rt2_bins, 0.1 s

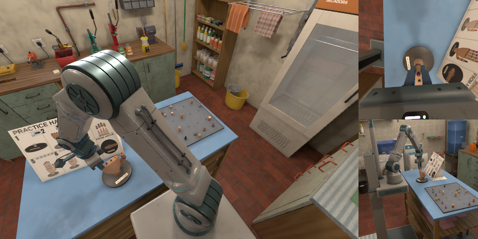R 420 274 157, 1 0 -100, 96 27 1, 15. Base. Camera -11 107 777, 58 -34 -74, -51 -86 0

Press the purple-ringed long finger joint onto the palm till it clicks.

0 128 127 131 128 129 128 192 128 128 128
